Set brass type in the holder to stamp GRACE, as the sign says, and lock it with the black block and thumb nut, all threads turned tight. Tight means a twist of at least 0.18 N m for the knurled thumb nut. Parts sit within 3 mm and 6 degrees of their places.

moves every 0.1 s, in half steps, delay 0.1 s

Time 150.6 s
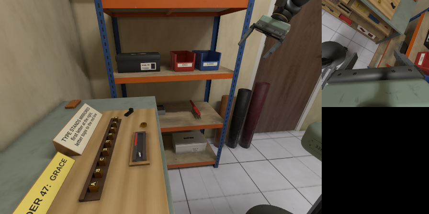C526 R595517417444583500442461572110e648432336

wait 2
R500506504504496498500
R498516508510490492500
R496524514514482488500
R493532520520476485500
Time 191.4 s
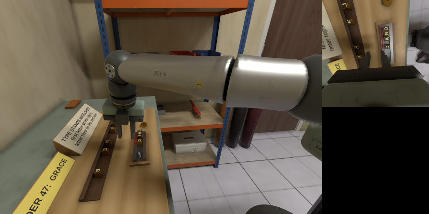C526 R469574347488598513598510514030e556517299

R468500489521402523503
R466500489523404531500e523490457
R466500489525412535500e521492463
R466500489525422541500e519502467
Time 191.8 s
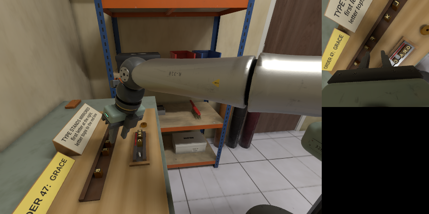C526 R462574344460591509560518578033e561515291

R464500487525430547500e513512474
R464506487528434551500e507532480
R466510489530442551500
R474516491525460541500
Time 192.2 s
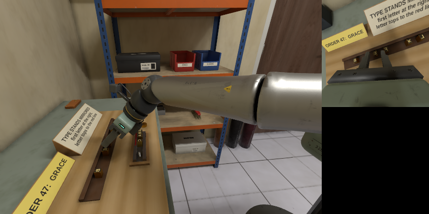C526 R454575342429570497507511599033e563518285

R484518494517476527500
R492510496508488512500
R498502500502496504500
hold
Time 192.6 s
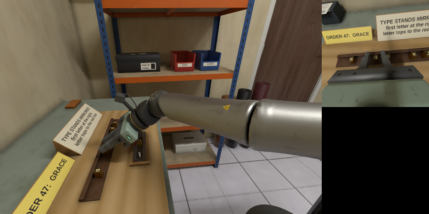C526 R451578341419558492490500599033e563527284

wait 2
R500502500
R500510498
R500520498
R498522498
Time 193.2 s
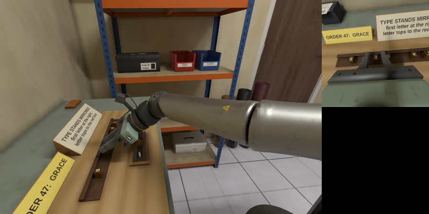C526 R451579341419558492490500599033e563527284

R500518500
R500512500
R500506500500500500477
hold
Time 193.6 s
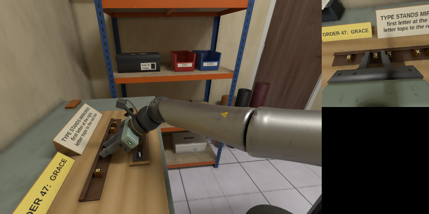C526 R451583340419558492490500599033e563529285

hold
hold
R500496500
R502478500500500500496
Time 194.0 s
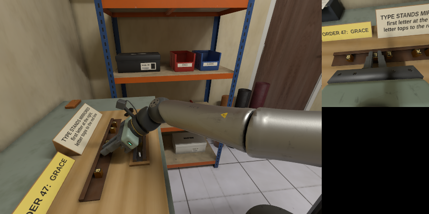C526 R451583340419558492490500599013e563530285

R510458500
R538456503
R570468508e525478463
R596484511e531490455
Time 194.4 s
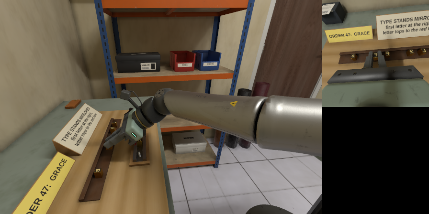C526 R457575341419558492490500599013e565525282

R604498511e533494455
R584506511e523496471
R556512508e512502484
R526508503e506504492
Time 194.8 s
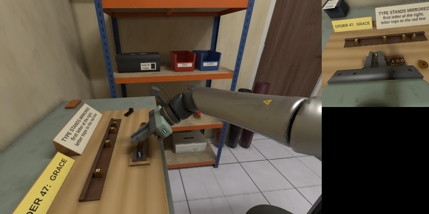C526 R476575343419558492490500599013e571523273

R508504500
hold
hold
R500510500
